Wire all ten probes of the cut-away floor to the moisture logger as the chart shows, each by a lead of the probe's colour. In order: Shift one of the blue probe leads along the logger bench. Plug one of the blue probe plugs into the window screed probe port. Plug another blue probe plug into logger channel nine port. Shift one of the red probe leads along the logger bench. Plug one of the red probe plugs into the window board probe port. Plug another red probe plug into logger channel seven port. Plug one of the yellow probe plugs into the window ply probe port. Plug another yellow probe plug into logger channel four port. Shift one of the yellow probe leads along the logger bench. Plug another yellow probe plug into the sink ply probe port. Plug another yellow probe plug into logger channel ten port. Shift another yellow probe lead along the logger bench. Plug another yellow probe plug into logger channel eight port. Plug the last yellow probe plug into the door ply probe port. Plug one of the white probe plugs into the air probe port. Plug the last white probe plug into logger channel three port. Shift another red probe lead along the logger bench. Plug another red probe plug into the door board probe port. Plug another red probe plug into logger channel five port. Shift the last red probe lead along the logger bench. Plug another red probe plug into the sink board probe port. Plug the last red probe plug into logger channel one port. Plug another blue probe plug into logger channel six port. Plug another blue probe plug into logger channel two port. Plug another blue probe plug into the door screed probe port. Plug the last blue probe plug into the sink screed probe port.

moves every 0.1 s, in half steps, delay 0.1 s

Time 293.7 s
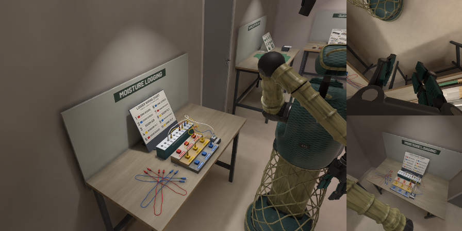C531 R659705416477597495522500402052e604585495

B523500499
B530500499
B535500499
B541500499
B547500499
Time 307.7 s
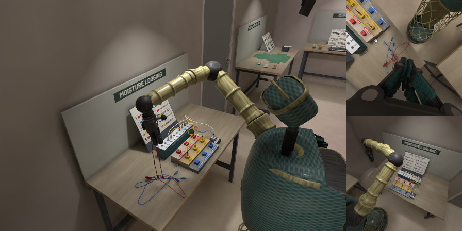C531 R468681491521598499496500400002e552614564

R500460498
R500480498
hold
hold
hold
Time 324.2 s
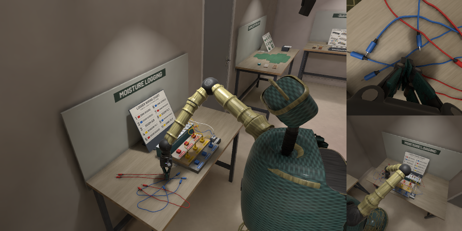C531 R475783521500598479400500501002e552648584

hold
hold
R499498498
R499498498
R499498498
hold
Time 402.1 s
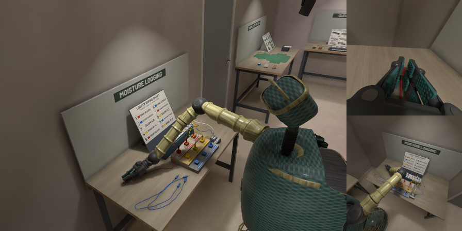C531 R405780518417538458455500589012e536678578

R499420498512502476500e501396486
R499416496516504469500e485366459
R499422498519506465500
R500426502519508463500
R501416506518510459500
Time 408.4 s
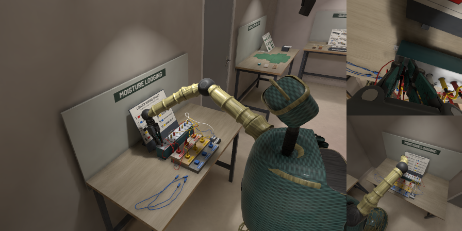C531 R460759585533592477557500582012e545647578

hold
R500506500
R500498500
R500496500
R500496500500500500515
hold
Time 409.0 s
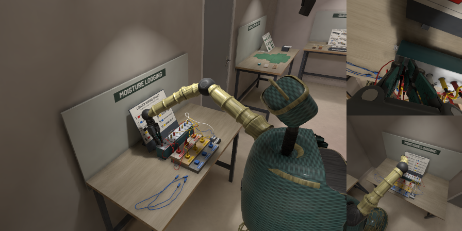C531 R460759585532592477557500582012e545647578

R500496500
R502498500
R502496500
R496478501
R491454502501502502500
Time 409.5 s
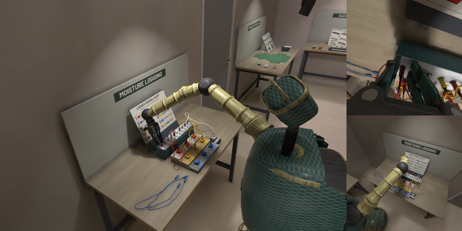C531 R460758585532592477557500582027e546646578

R492426498506512510500
R499408494513522515500
R511400480520530521500e584420518
R521408464523536524525e597416515
R531430442525538525500
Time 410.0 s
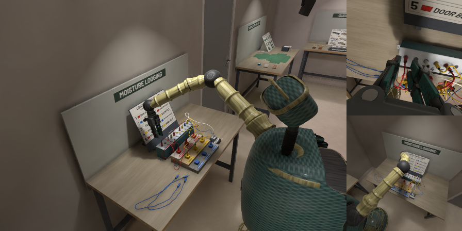C531 R460736583516597484571500570027e563627581

R537450423527538523500
R540466411530538520500
R542476411531540516500
R544486414530538513500
R541494415530536511500e481410392
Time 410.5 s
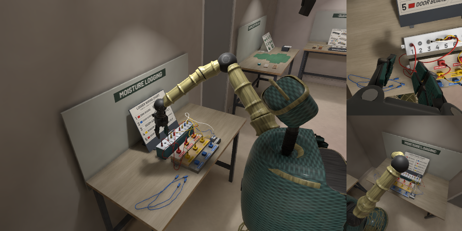C531 R471725561495599511592500540052e572596561

R539506417531536509500e467442408
R536518418531536508500e451468420
R533532424532536504500e434488424
R525544430531534501500e413496403
R519554437531534501500e396504376
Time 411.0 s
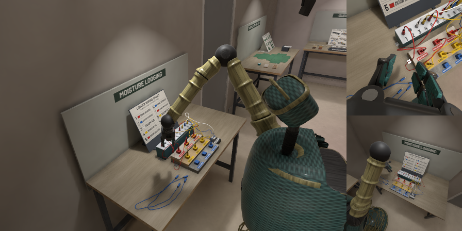C531 R481730540497591542600500507052e556587536

R518562443531534499500
R519570449532536495500
R515578454534538494500
R512584458535538492500
R507588461534538488500
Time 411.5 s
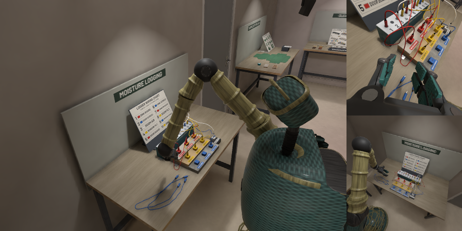C531 R485749525518573566596500473052e523602502

R506588466532538487500
R504584474530536487500e413628458
R503574480526530486500e432620483
R502558484519522488500
R501540488513516491500
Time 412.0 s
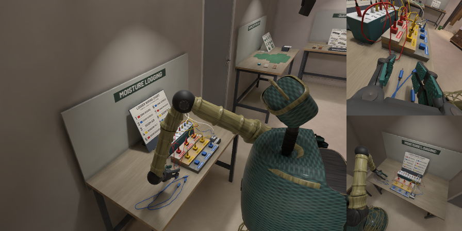C531 R486771518549549572583500444052e501634491

R501518494
hold
R500498502500500500500
R500500500
R500500500
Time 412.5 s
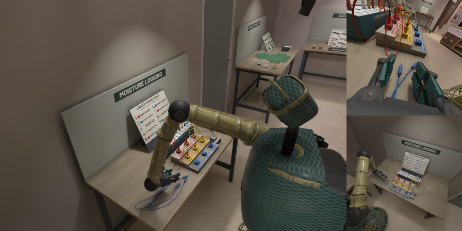C531 R486775517554544571580500439052e499638490

hold
hold
R501500502
R501500504
hold
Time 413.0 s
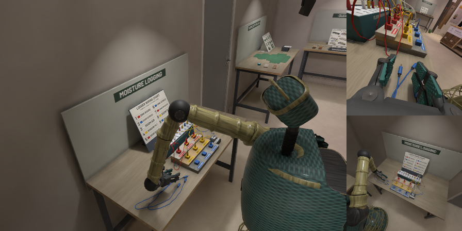C531 R486775517554544571580500439052e499638490

hold
R502502500500500500472
R508514510500498500500
R513528522502496500500
R515534524
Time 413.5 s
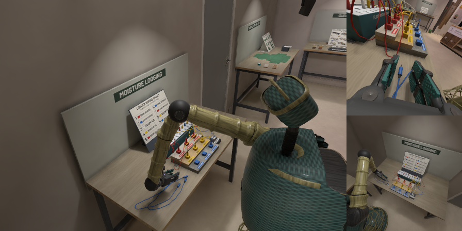C531 R487777519554544572580500440023e499640491

R510532517500498500500
R504526507
R502518500
R502512499
R502512500500500502477
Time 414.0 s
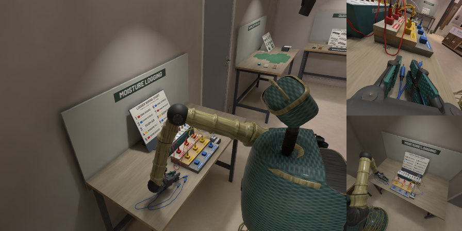C531 R489783522553543573581500441023e497644492

hold
hold
hold
hold
hold
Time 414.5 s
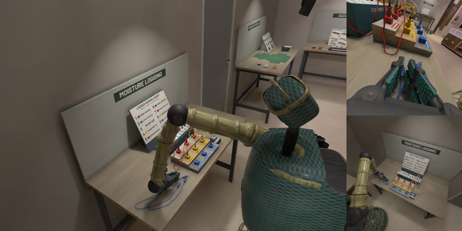C531 R490783522554543573581499441012e497644492

R497486505
R497460505499496504500
R500434508497480503500
R504414509495462505500
R506410510493450504500
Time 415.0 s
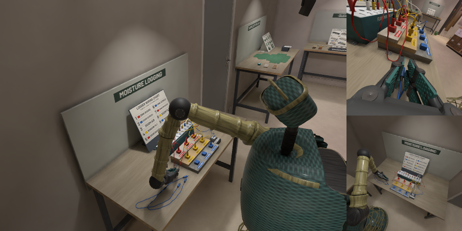C531 R490770524540547579589501454012e503629488

R505414514491446504500
R504416519489444503500e573386489
R503414523487446503500
R504414528485446501500
R504414534484446498500
